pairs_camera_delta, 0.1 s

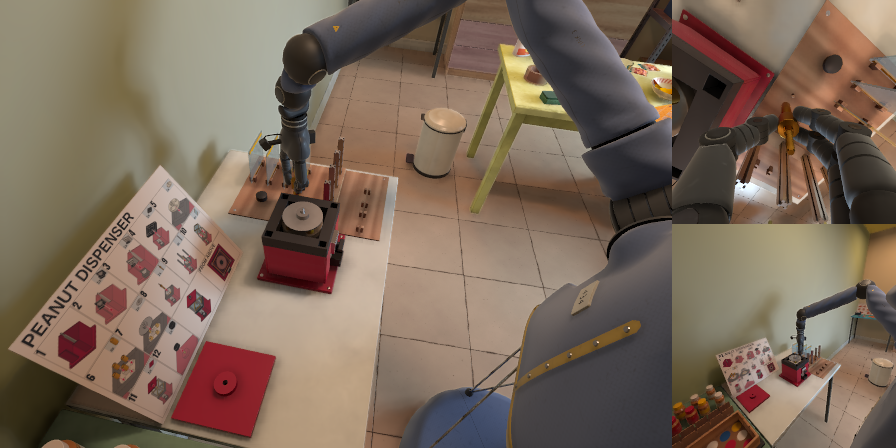R -105 -110 994, -5 67 74, -34 -71 62, 17, tips 0 -18 176, 15 21 177, -15 22 178. Base. Camera 788, 5 -67 -74

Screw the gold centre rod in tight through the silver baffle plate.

position x=+5 y=-20 z=-46 rotation rx=+0.0 ry=-1.9 rz=-2.1 grip=-15 thumb thumb_x=+0 thumb_y=+13 thumb_z=-5 index index_x=+0 index_y=-11 index_z=-4 middle middle_x=+0 middle_y=-13 middle_z=-5 | base forward=+0 left=+0 turn_left=+0.0
